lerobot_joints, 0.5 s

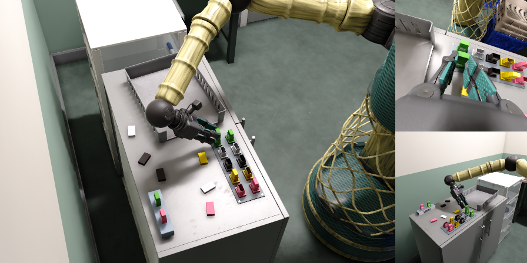R joints 105 45 57 75 -41 -105 -135, 733 -344 68, -67 26 -70, 36 93 1, 23. Torso joints 533. Base. Camera 1398 350 1264, -41 -47 -78, -77 64 2
{"j1.pos": 105.2, "j2.pos": 44.6, "j3.pos": 57.5, "j4.pos": 75.0, "j5.pos": -40.9, "j6.pos": -105.2, "j7.pos": -135.2, "grip.pos": 20, "t1.pos": 533.4, "forward.pos": 0.0, "left.pos": 0.0, "turn_left.pos": 0.0}

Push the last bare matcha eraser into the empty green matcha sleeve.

{"j1.pos": 103.6, "j2.pos": 44.6, "j3.pos": 57.4, "j4.pos": 74.8, "j5.pos": -41.8, "j6.pos": -103.5, "j7.pos": -136.0, "grip.pos": 13, "t1.pos": 532.7, "forward.pos": 0.1, "left.pos": 0.0, "turn_left.pos": 0.0}
